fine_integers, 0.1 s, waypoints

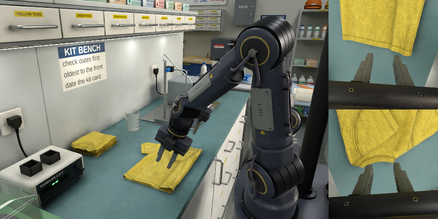R 425 -128 114, 30 1 -95, 95 3 30, 35. L 403 165 111, 34 1 -94, -94 -3 -34, 34. Base. Camera 58 833 567, 44 -84 -33, -89 -46 1
42549,-12815,11369,20307,20880,3188,3467,40329,16468,11077,-20583,19989,-3460,3403,0,0,0

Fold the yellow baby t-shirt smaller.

44896,-12454,11314,20351,20935,3088,3367,42334,16490,11232,-20621,20100,-3360,3403,60,63,-9
